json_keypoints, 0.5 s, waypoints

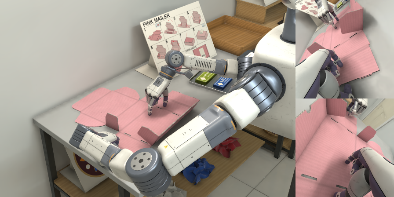R 545 -32 16, 2 0 -100, 18 98 1, 51, tips 11 1 124, 13 91 125, 6 44 73, -10 41 65, -21 39 59. L 520 302 0, 3 -14 -99, -18 97 -14, 29, tips 16 -17 107, 16 -77 108, 6 -44 75, -10 -40 66, -21 -39 60. Base. Camera -240 1121 967, 49 -68 -54, -81 -59 0
{"right": {"points": [542.1, -32.8, 136.1, 538.1, -67.5, 15.8, 551.1, 2.8, 16.4], "thumb": [11.4, 0.8, 123.6], "index": [13.4, 90.9, 125.2], "middle": [6.1, 43.6, 72.9], "ring": [-9.8, 40.7, 64.8], "little": [-21.4, 39.1, 58.6]}, "left": {"points": [516.3, 318.7, 119.1, 515.4, 325.6, -3.2, 524.2, 277.9, 3.9], "thumb": [16.2, -16.7, 106.6], "index": [16.2, -77.3, 107.8], "middle": [6.3, -43.9, 74.5], "ring": [-9.7, -40.0, 66.0], "little": [-21.3, -38.8, 59.6]}, "base": [0.0, 0.0, 0.000]}

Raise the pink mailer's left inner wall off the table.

{"right": {"points": [542.0, -35.6, 110.2, 535.2, -71.1, -9.6, 548.2, -0.8, -9.9], "thumb": [15.5, 1.1, 124.8], "index": [15.1, 92.7, 126.2], "middle": [6.1, 43.6, 72.2], "ring": [-10.0, 40.7, 64.1], "little": [-21.1, 39.1, 58.7]}, "left": {"points": [519.5, 306.6, 122.0, 518.2, 313.7, -0.3, 527.0, 266.1, 6.6], "thumb": [16.1, -16.2, 106.5], "index": [16.2, -77.2, 108.0], "middle": [6.3, -43.9, 74.6], "ring": [-9.8, -40.1, 66.3], "little": [-20.8, -38.8, 58.9]}, "base": [0.0, -0.1, 0.000]}
